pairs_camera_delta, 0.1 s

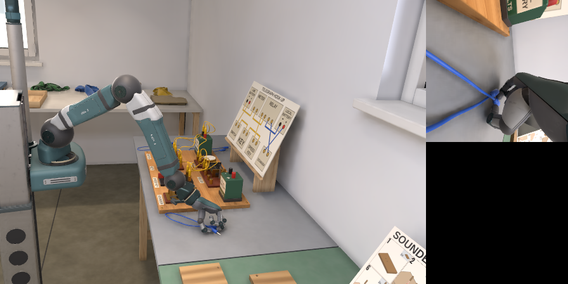R 6 325 1352, 21 95 -25, 91 -10 40, 7, tips 18 32 106, 18 64 108, 6 44 63. Base. Camera 755, 7 -94 -33

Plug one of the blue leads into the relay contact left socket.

position x=-1 y=-1 z=+2 rotation rx=+0.0 ry=+0.0 rz=+0.1 grip=-1 thumb thumb_x=+0 thumb_y=+0 thumb_z=+0 index index_x=+0 index_y=+0 index_z=-1 middle middle_x=+0 middle_y=+0 middle_z=+0 | base forward=+0 left=+0 turn_left=+0.0
